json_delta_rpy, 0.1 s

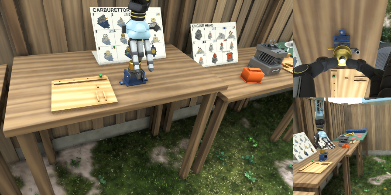R 768 -397 121, 0 0 -100, -100 -3 0, 17, tips 0 -21 158, 30 122 159, 0 19 161, -30 122 160. Camera -36 -156 503, 76 -30 -58, -31 -95 9

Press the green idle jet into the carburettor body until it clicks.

{"arm": {"position": {"x": 0.6, "y": 3.9, "z": 2.9}, "rotation": {"roll": 0.0, "pitch": 0.0, "yaw": 0.7}}}
